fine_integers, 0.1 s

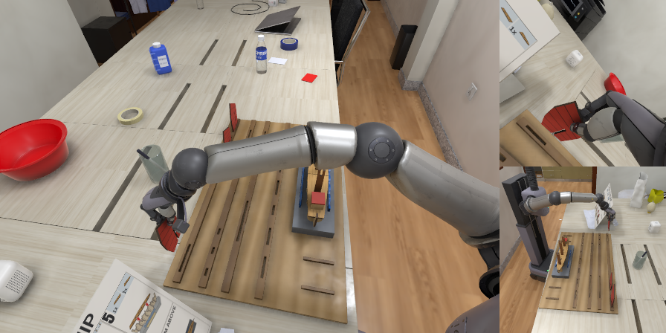R 683 11 210, 1 0 -100, 97 26 1, 0, tips 12 30 105, 19 43 106, 5 44 105, -8 34 49. Base. Camera 353 199 711, 34 -60 -73, -89 -45 -5
68330,1100,20988,19102,24902,104,30,1210,3025,10454,1905,4250,10561,467,4378,10475,-831,3428,4880,0,0,0

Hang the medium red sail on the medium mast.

68346,1083,21771,19106,24903,87,0,1399,4409,9964,1706,3323,10182,432,3816,10160,-830,3507,4747,-6,-13,0
